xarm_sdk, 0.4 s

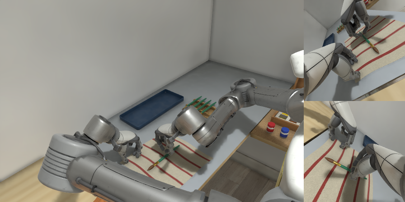R 555 -101 38, 0 0 -100, 99 -16 0, 0, tips 18 39 122, 19 61 124, 7 48 70, -11 46 62. L 654 -8 16, 0 0 -100, 7 100 0, 32, tips 15 -27 134, 26 -75 135, 6 -75 135, -11 -43 72. Base. Camera 91 482 747, 56 -63 -54, -76 -64 -5
right.set_servo_cartesian([554.6, -100.7, 38.1, 179.9, -0.1, 80.7])
right.set_gripper_position(0)
right.move_thumb(17.8, 39.2, 122.5)
right.move_index(19.3, 60.9, 123.7)
right.move_middle(6.9, 48.1, 69.8)
right.move_ring(-10.8, 45.6, 61.5)
left.set_servo_cartesian([654.5, -7.7, 16.0, 180.0, -0.1, 176.1])
left.set_gripper_position(261)
left.move_thumb(14.6, -26.6, 134.2)
left.move_index(25.9, -74.7, 135.3)
left.move_middle(6.4, -74.7, 135.3)
left.move_ring(-11.1, -43.3, 71.6)
base.move(0.0, 0.0, 0.0)

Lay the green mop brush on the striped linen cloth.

right.set_servo_cartesian([558.1, -185.2, 60.0, 176.5, 0.0, 81.7])
right.set_gripper_position(66)
right.move_thumb(16.7, 33.0, 122.5)
right.move_index(18.3, 67.2, 123.7)
right.move_middle(6.9, 47.6, 78.4)
right.move_ring(-10.8, 44.0, 69.0)
left.set_servo_cartesian([654.6, -8.2, 15.1, 179.8, -0.1, 176.1])
left.move_thumb(14.5, -27.1, 134.3)
left.move_index(24.9, -74.7, 135.3)
left.move_middle(7.4, -74.7, 135.3)
left.move_ring(-11.3, -43.2, 71.1)
